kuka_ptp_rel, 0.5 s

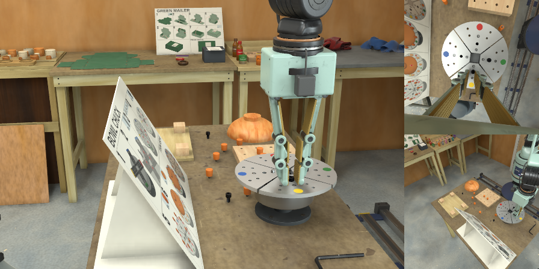R joints -27 46 76 0 58 117, 847 416 121, -1 -1 -100, -100 1 1, 18. Torso joints 30. Base. Camera 1117 1251 507, -10 -94 -34, -99 11 -1

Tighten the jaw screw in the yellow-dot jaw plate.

PTP_REL {A1 -0.23, A2 -0.66, A3 1.38, A4 -0.26, A5 -0.65, A6 -23.59}
GRIP(0.5)
